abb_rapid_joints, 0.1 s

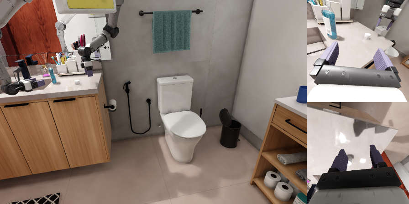R joints 46 11 -119 101 -144 71 -154, 202 6 1014, 0 0 -100, -100 8 0, 60. L joints 31 49 -125 59 -135 -83 1, 252 348 1019, 38 -92 -5, -92 -38 0, 94. Torso joints 731. Base. Camera -1148 415 1385, 71 -55 -44, -62 -78 -3
T_ROB_R: MoveAbsJ [45.6,11.1,-119.1,101.1,-143.9,70.9,-153.8], vmax, fine, tool0;
T_ROB_R: g_MoveTo 60.0;
T_ROB_L: MoveAbsJ [31.4,48.9,-125.0,58.6,-135.4,-82.9,0.6], vmax, fine, tool0;
T_ROB_L: g_MoveTo 94.0;
Set_torso [730.6];
Set_base [0.0,0.0,0.0];

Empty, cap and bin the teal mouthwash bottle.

T_ROB_R: MoveAbsJ [45.5,11.2,-119.2,101.1,-144.0,71.0,-153.7], vmax, fine, tool0;
T_ROB_L: MoveAbsJ [31.4,48.9,-125.0,58.8,-135.3,-82.8,0.4], vmax, fine, tool0;
Set_base [18.8,35.7,-6.5];
